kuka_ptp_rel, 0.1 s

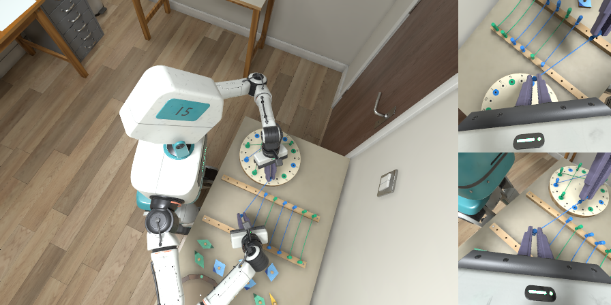R joints 96 73 -97 124 -57 68 118, 322 -164 112, -16 58 -80, 96 26 0, 13. L joints 76 31 -68 116 77 -87 20, 431 19 113, 19 -34 -92, -87 -50 0, 13. Torso joints 294. Base. Camera 235 -307 1184, 0 36 -93, 99 11 5

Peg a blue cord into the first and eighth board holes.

R: PTP_REL {A1 2.14, A2 -3.83, A3 -1.66, A4 0.37, A5 -0.34, A6 -2.53, A7 3.59}
R: GRIP(0.0)
L: PTP_REL {A1 0.34, A2 1.26, A3 0.80, A4 -2.25, A5 1.33, A6 0.05, A7 -3.37}
L: GRIP(0.0)
SET_torso({t1 -4.5})
